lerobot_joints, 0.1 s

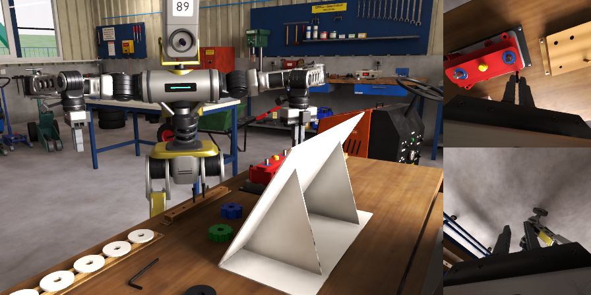R joints 110 82 -101 126 -83 95 -73, 330 -330 132, 1 0 -100, -89 -45 -1, 28. L joints 126 80 -123 114 -83 90 50, 366 377 121, 0 0 -100, -31 95 0, 8. Torso joints 379. Base. Camera 1502 28 412, -96 8 -25, 9 100 -2
{"right_j1.pos": 110.2, "right_j2.pos": 82.1, "right_j3.pos": -101.3, "right_j4.pos": 125.7, "right_j5.pos": -82.7, "right_j6.pos": 95.1, "right_j7.pos": -73.2, "right_grip.pos": 25, "left_j1.pos": 126.4, "left_j2.pos": 80.0, "left_j3.pos": -122.9, "left_j4.pos": 113.7, "left_j5.pos": -83.4, "left_j6.pos": 90.5, "left_j7.pos": 50.0, "left_grip.pos": 8, "t1.pos": 379.4, "forward.pos": 0.0, "left.pos": 0.0, "turn_left.pos": 0.0}

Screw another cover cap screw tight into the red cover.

{"right_j1.pos": 110.2, "right_j2.pos": 82.1, "right_j3.pos": -101.3, "right_j4.pos": 125.7, "right_j5.pos": -82.7, "right_j6.pos": 95.1, "right_j7.pos": -73.2, "right_grip.pos": 25, "left_j1.pos": 124.5, "left_j2.pos": 80.4, "left_j3.pos": -123.6, "left_j4.pos": 113.9, "left_j5.pos": -84.7, "left_j6.pos": 88.1, "left_j7.pos": 48.7, "left_grip.pos": 0, "t1.pos": 379.4, "forward.pos": 0.2, "left.pos": 0.0, "turn_left.pos": 0.0}
